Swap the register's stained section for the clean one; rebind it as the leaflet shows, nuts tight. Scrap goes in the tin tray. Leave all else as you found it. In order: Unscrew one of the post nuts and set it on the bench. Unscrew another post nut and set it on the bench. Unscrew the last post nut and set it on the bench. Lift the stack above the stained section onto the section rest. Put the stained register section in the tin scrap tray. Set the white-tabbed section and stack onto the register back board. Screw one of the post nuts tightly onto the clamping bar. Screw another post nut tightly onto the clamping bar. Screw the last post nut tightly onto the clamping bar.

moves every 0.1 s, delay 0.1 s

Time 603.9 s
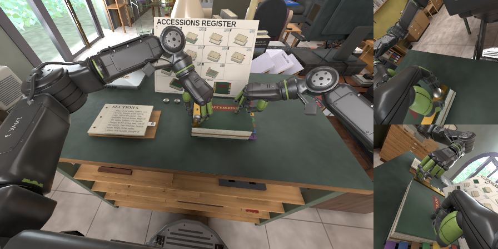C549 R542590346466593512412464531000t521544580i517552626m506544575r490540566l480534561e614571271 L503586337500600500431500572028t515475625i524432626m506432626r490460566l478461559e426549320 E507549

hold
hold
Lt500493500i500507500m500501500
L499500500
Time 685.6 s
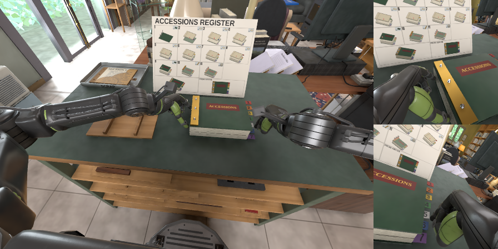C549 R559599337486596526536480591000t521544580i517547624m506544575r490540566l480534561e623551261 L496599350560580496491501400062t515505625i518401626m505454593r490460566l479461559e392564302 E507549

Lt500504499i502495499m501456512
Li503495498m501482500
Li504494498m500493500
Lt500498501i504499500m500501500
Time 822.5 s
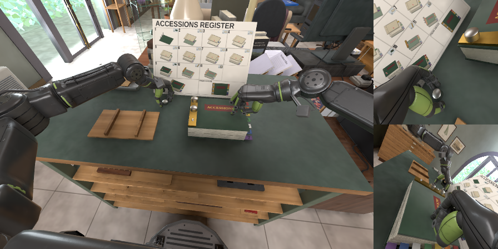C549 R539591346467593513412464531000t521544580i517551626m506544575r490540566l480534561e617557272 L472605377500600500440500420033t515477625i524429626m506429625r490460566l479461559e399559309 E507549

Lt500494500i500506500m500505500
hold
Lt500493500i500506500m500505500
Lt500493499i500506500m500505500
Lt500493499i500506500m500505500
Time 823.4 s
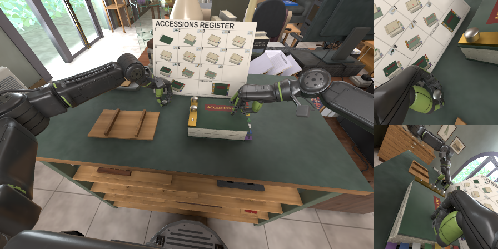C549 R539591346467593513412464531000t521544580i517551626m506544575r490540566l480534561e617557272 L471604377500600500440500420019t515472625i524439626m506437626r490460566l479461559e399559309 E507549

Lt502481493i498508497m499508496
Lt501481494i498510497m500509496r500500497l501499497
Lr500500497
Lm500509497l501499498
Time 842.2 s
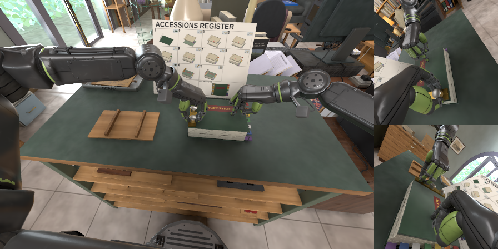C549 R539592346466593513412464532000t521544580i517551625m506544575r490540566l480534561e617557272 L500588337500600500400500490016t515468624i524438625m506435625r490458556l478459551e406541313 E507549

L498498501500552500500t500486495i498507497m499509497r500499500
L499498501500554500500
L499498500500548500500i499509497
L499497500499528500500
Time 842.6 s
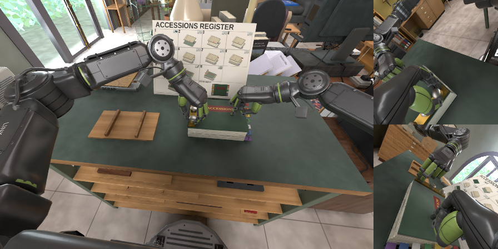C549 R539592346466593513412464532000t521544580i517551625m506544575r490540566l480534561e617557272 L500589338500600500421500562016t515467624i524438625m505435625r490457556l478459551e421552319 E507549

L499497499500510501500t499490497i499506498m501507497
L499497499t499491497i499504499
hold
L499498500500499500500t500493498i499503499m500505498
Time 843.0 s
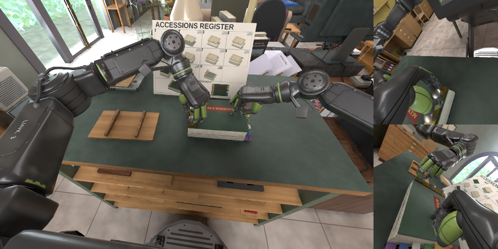C549 R539592346466593513412464531000t521544580i517551625m506544575r490540566l480534561e617557272 L500589337500600500432500574017t514468624i524439625m506434625r490457556l478459551e424552320 E507549

Lt500498500i500501500m500501500
L499498499500497500500t500501500i500499500m499499500
L499498499500491500500t500503500i500497500m500497500
L500498499500480500500t500503500i500497500m500497500e483496496
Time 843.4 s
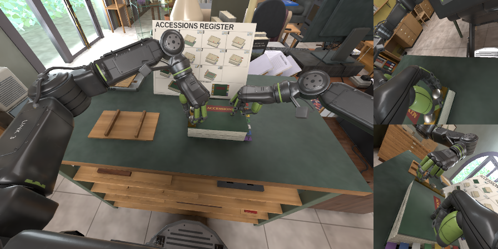C549 R539592346466593513412464532000t521544580i517551626m506544575r490540566l480534561e617557272 L500589337500600500429500571020t514470624i525437625m506433626r490457556l478459551e422552319 E507549

L500500499500463500500
L500500499500452500500m500501500
L500500499500450500500t501502500i500498500m500501500r500502503l500500502e465482485
L500500498500454500500l500501503
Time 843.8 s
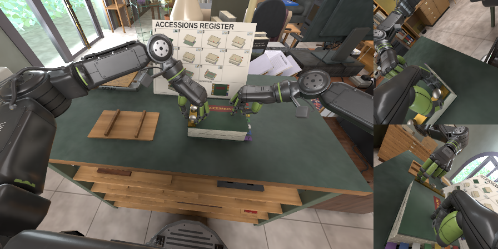C549 R539592346466593513412464532000t521544580i517551625m506544575r490540566l480534561e617557272 L500588338499600500402499522024t514472624i525435625m506431626r490457556l478459551e409547314 E507549

L501499498500456499500r500502503l500500503
L501499499500459499500l500500502
L501500499500460500500i499499500r500501504e500474496
L501500499500459500500r500500504l500500502
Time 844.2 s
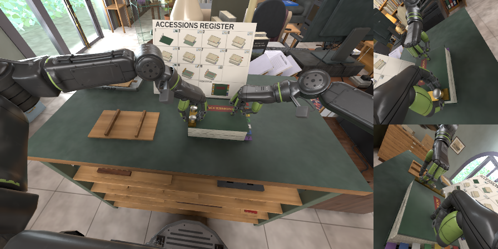C549 R539592346467593513412464532000t521544580i517551625m506544575r490540566l480534561e617557272 L500588337500600500409500459027t515474624i525433625m506432626r490459560l478459554e404537311 E507549

L502499500500458500500t500501500r500500504l501502503
L501500500500456500500r500500502l501502503e524483507
L501499500500451500500r500500502l501501503
L501499501500446500500r500500502
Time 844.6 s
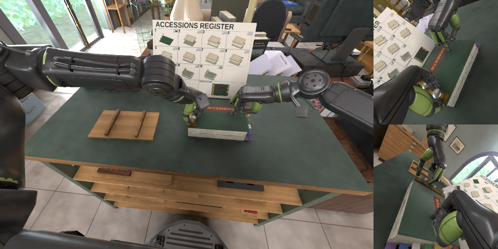C549 R539592346467593513412464532000t521544580i517551625m506544575r490540566l480534561e617557272 L501588337500600500452500413028t515474624i524432625m506432626r490460564l478461557e414529314 E507549

L502499501500445501500
L502499501500444501500l500500501e557490509
L501499499500444501500e557485503
L500499499500443501500e555482497
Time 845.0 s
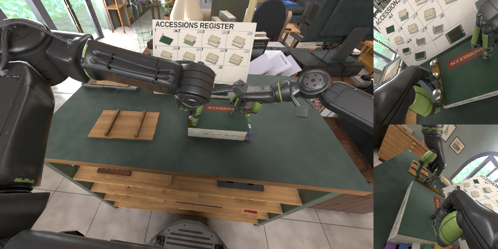C549 R539592346466593513412464532000t521544580i517551625m506544575r490540566l480534561e617557272 L502588338501600500531500405028t515474624i524432625m506432626r490459566l479461559e436525317 E507549

L500499500499443501500e551483493
L500499499499451501500e543482489
L500499499500472501500
hold
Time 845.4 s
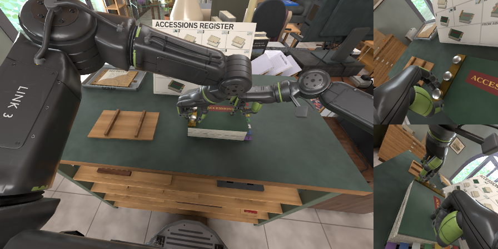C549 R539592346466593513412464531000t521544580i517551626m506544575r490540566l480534561e616557272 L502588338500600500588500452028t515474624i524432625m506432626r490460566l478461559e453518314 E507549

L499499500499499500500
L499499500
hold
Lt500496500i500505500m500506499
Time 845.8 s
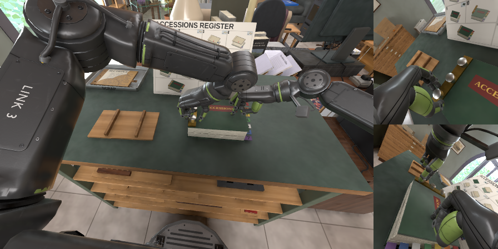C549 R539591346466593513412464531000t521544580i517551625m506544575r490540566l480534561e617557272 L502588338500600500589500454028t515474624i524432625m506432626r490459566l478461559e453518314 E507549

hold
L499500500500501500500t500496500i500505500m500503500
Lt500497501i500501500m500499500
L500499499500503500500t500497501
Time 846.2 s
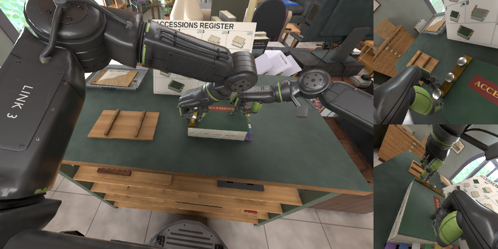C549 R539591346466593513412464531000t521544580i517551625m506544575r490540566l480534561e617557272 L502588338500600500589500454020t515471624i524437626m506435626r490460566l478461559e453518314 E507549

L500499499500509499500t500499499i500502499m500503499
L499499499500519499500t501494497i499505498m500506498r500500498l500500499e488492498
L498499499500536500500t501492497i499507498m500507498r500500497l501500497
L498499499500549500500t500490498m500506498
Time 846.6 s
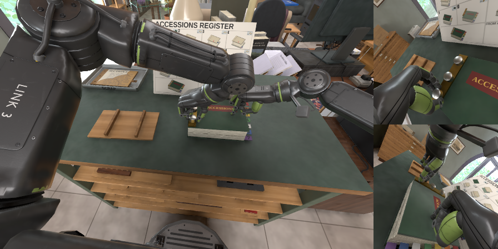C549 R539591346466593513412464531000t521544580i517551625m506544575r490540566l480534561e617557272 L502588338500600500577500436018t516469624i524437625m506435625r490459565l478461559e448516314 E507549

L498499498500555499500t499489497i499506499r500500497l501499497e454495498
L497499498500555499500t500487496i499506498m500506497r500500497
L497499499500556500500t500486495i499507498m500507497l500500498e446505495
L497500499500554500500t499486495i499508497r500500497l500500498
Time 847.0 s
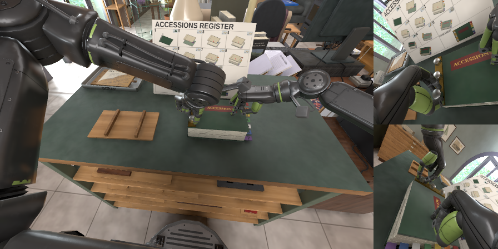C549 R539592346466593513412464532000t521544580i517551625m506544575r490540566l480534561e617557272 L502588337500600500505500400017t517468624i524438625m506436625r490460561l479460555e427516313 E507549

L497499499500551499500l500500498e451514491
L497499500499548499500r500499497l500499498e461509489
L497499500499543499500i498508498l500499498
L497499500500538499500
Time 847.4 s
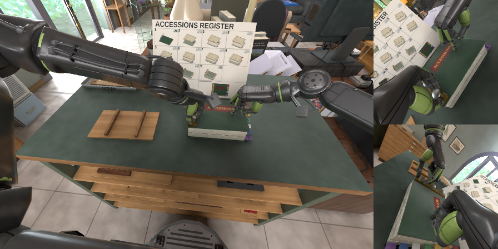C549 R539591346466593513412464532000t521544580i517551625m506544575r490540566l480534561e617557272 L501588337499600500436499424016t516468623i524438625m506436625r490459558l479459553e410520309 E507549

L498499500500535499500m500508497r500499498l500499498
L498498501500534499500
L498498501499535499500e493537508
L498498501499536500500e499548512
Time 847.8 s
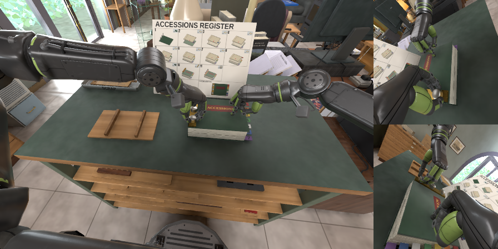C549 R539592346466593513412464531000t521544580i517551625m506544575r490540566l480534561e617557272 L501588337500600501406500467017t516468623i524438625m506436625r490458556l478458551e405531310 E507549

L498498501499540500500e510551514
L498498501500547500500e521546515
L498498502499552500500
L498498502499555500500t499487496r499499500
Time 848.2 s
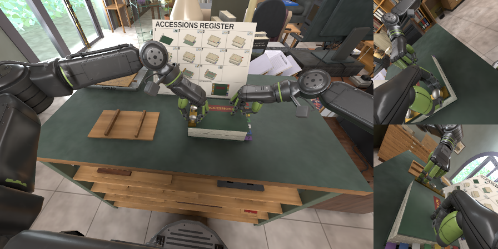C549 R539593346467593512412464532000t521544580i517551625m506544575r490540566l480534561e617558272 L500589337500600501405499530017t516468623i524438625m506435625r490458556l478458551e414550317 E507549

L499497501499545499500
L499497500499523500500
hold
hold
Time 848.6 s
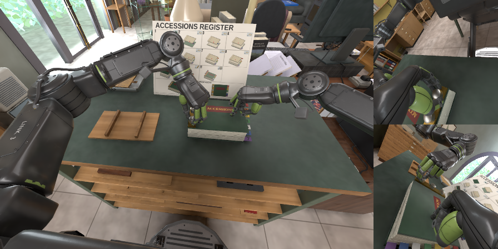C549 R539593346466593512412464532000t521544580i517551625m506544575r490540566l480534561e617558272 L500590338500600500432500573017t515468624i524438625m506435625r490457556l478458551e424552320 E507549

Lt499490497i499507498m500507497
L499498500500498500500t500496499i500502499m500503499
L499498500500492500500t500501500i500499500m500499500
Re499502502 L499498499500483500500t500503500i500497500m500497500e484496496
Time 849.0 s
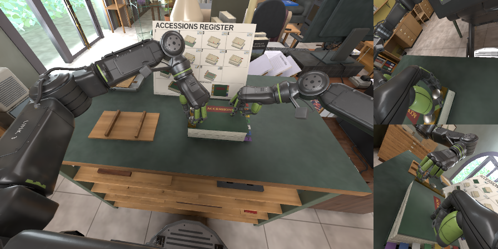C549 R539593346466593513412464532000t521544580i517551625m506544575r490540566l480534561e617558272 L500590338500600500430500572018t515469624i524437625m506435626r490457556l478458551e423552319 E507549

L500498499500467500500t500503500i500497500m500497500
L500499499500453500500
L500499499500450500500e464483485
L500500498500452500500i499498500r500500501l500500501
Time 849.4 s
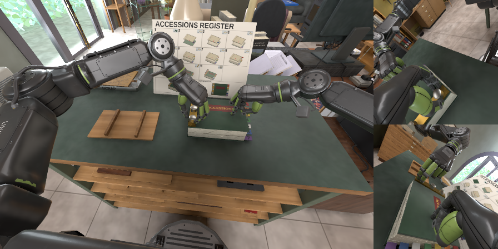C549 R539592346466593513412464532000t521544580i517551625m506544575r490540566l480534561e617557272 L500588338499600500403499525024t515472624i524434625m506431626r490457556l478458551e409546315 E507549

L501500498500456499500
L502500498500458499500e490477492
L501500499500460500500t500501500i500499500r500500503l500500502e499483497
L501500499500459500500t500502501m500501500r500500504l501502504e505494502
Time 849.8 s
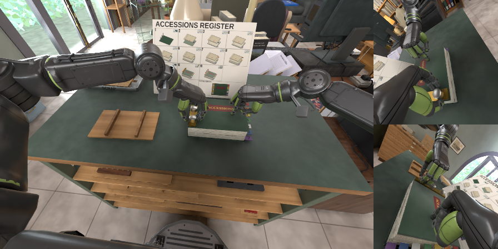C549 R539592346467593513412464532000t521544580i517551625m506544575r490540566l480534561e617557272 L501588337500600500408500462025t515472624i523432625m506431626r490457557l478458552e405538311 E507549

L501500500500456500500r500500504
L501499500500453500500r500502506l501502505
L502499500500449500500r500502504
L502499501500445500500r500502503l501501503
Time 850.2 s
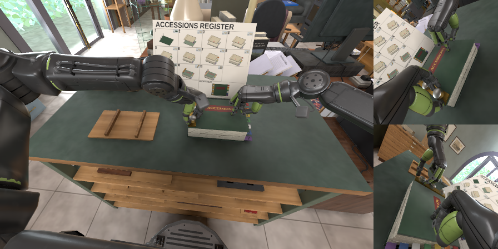C549 R539592346467593513412464532000t521544580i517551625m506544575r490540566l480534561e617557272 L501588337500600499451500413027t515474625i523432625m506432626r490459563l479461557e414535315 E507549

L501499501501444501500r500500502l500500502e553489513
L501499501500443501500e558484508
L501500500500444501500r500500501e557476501
L501499500499444502500e556469494
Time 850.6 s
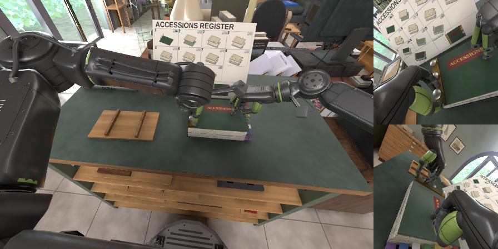C549 R539592346466593513412464532000t521544580i517551625m506544575r490540566l480534561e617557272 L502588338502600500531499405027t515474625i523432625m506432626r490459566l478461560e436528318 E507549

L500499500499444502500e553470489
L500498500500450501500e544475487
L499498499500471501500
L499498499500491500500
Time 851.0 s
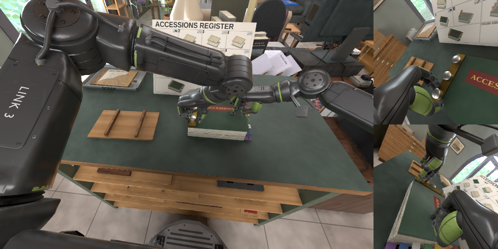C549 R539592346466593512412464532000t521544580i517552626m506544575r490540566l480534561e616557272 L502588338500600500588500452027t515474625i523432625m506432626r490460566l478461560e453518314 E507549

Lm500500499
hold
Lt500494500i500505500m500506500
Lm500505500
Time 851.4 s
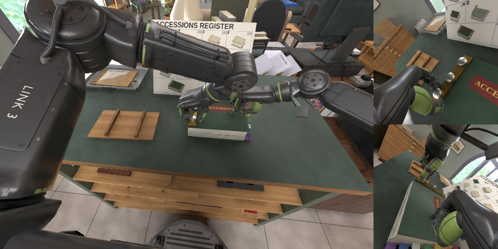C549 R539592346466593513412464532000t521544580i517551625m506544575r490540566l480534561e617557272 L502588338500600500589500454027t515474625i523432625m506432625r490460566l478461560e453518314 E507549

L499500500500501500500t500494500i500505500m501500500
Lt500495500i500501500m500499499
L499500500500503500500t501495498i500503499m500504498
L499499499500509500500t501489496i499506498m499509497r500500497l501500498
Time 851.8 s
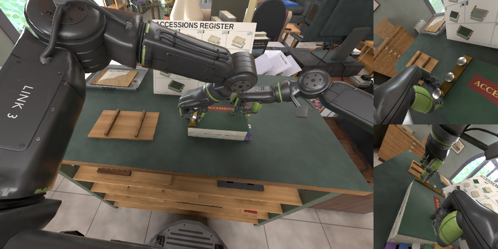C549 R539592346466593513412464532000t521544580i517551625m506544575r490540566l480534561e617557272 L502588338500600500588500453020t515469625i524436626m506432625r490460566l478461560e453518314 E507549

L499499499500519500500t501488496e489492498
L498499499500536499500r500500497l501500497
L498498499500549499500t500489497r500500497
L498498499500555500500r500500497l501500497e455494497
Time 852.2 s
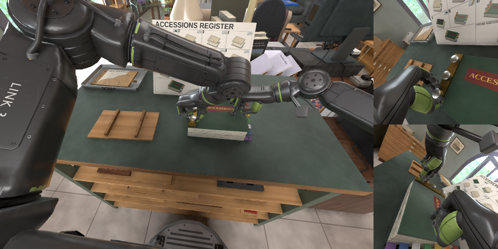C549 R539592346466593513412464532000t521544580i517551626m506544575r490540566l480534561e616557272 L502588338500600500563500422017t516468624i523437625m506435625r490460563l479461557e442516314 E507549

L498499499500555500500t499486495i499506498r500500497
L498499499500556499500t499484495i499507498m500507498r500500497l500500498e446506495
L497499499500555499500t499484494m500508498r500499497l500500498
L497498500500551499500l500500498
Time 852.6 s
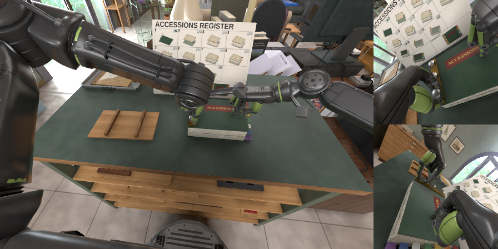C549 R539592346466593513412464532000t521544580i517551625m506544575r490540566l480534561e617557272 L502588337500600500484500401016t516467624i523437625m505435625r490460560l479461554e421518312 E507549

L498499500499547499500r500499498l500499498e462509490
L498499500499543499500t498484495r500499498
L498498500500538499500
L499498500500536499500
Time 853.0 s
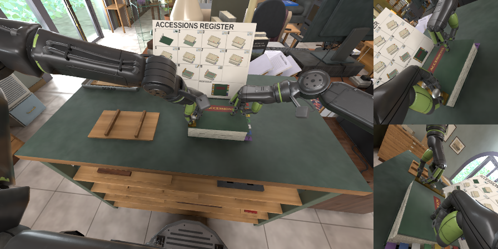C549 R539592346466593513412464532000t521544580i517551625m506544575r490540566l480534561e617557272 L501589337499600500426500433016t516467624i523437625m505435625r490459557l479460552e408523309 E507549

L499498501500535499500t498485495r499499499l500499499
L499498501499535499500e493539508
L499498501499536500500e498548511
L499497501500540500500e511550514
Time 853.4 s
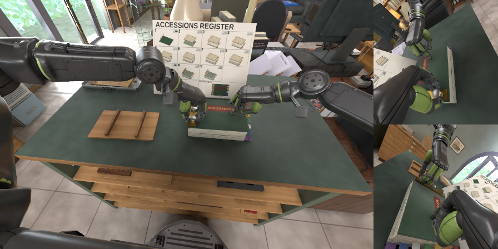C549 R539592346466593513412464532000t521544580i517551625m506544575r490540566l480534561e617557272 L501588337500600500402500479016t515467624i523438625m505435626r490458556l478459551e405537312 E507549

L499497501500547500500e522544515
L498498501499552500500
L499498501499555500500
L499497501499545500500
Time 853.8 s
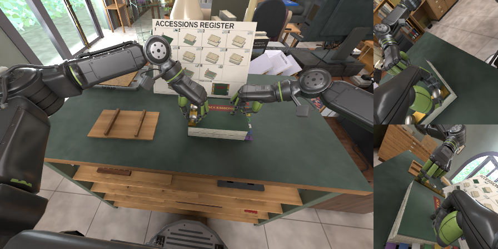C549 R539591346466593513412464532000t521544580i517551625m506544575r490540566l480534561e617556272 L500588338500600501413500548016t515467624i524437625m505435626r490458556l478459551e418550318 E507549

L500497500499524500500
L500497499500508500500
Lt498487496i499506498m501508497r500499500l500499500
R500509498499499498500 Lt498490497i499505499m501507497
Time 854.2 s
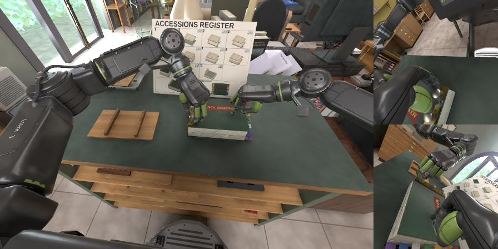C549 R539591346466593513412464532000t521544580i517551625m506544575r490540566l480534561e617556272 L500588338501600500432500574016t515467624i524437625m505435626r490458556l478459551e424551320 E507549

hold
hold
Li500504498
hold
